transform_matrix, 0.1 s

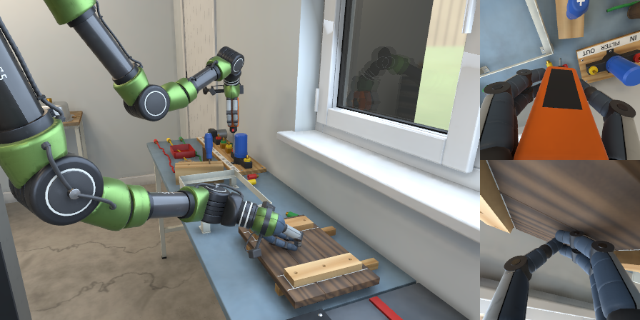R 603 33 58, 73 21 -65, -56 74 -38, 0, tips 0 -5 144, 12 3 144, -12 5 146. L 537 598 250, 2 0 -100, 20 98 1, 35, tips 0 27 144, 12 -26 146, -12 -25 146. Base. Camera 344 -666 511, 16 94 -31, 99 -17 0
right matrix: -0.404 -0.556 0.727 0.603 -0.641 0.739 0.209 0.033 -0.653 -0.381 -0.655 0.058; gripper: 0.000; thumb: 0.000 -0.005 0.144; index: 0.012 0.003 0.144; middle: -0.012 0.005 0.146
left matrix: -0.979 0.201 0.022 0.537 0.201 0.979 0.004 0.598 -0.021 0.009 -1.000 0.250; gripper: 0.035; thumb: 0.000 0.027 0.144; index: 0.012 -0.026 0.146; middle: -0.012 -0.025 0.146
base: 0.000 0.000 0.000

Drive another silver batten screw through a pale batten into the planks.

right matrix: -0.405 -0.556 0.726 0.602 -0.641 0.739 0.208 0.033 -0.652 -0.380 -0.656 0.055; thumb: 0.000 -0.005 0.143; index: 0.012 0.006 0.146; middle: -0.012 0.004 0.146
left matrix: -0.993 0.115 0.020 0.507 0.116 0.993 0.014 0.672 -0.019 0.016 -1.000 0.243; gripper: 0.020; thumb: 0.000 -0.008 0.128; index: 0.012 0.003 0.136; middle: -0.012 0.002 0.136
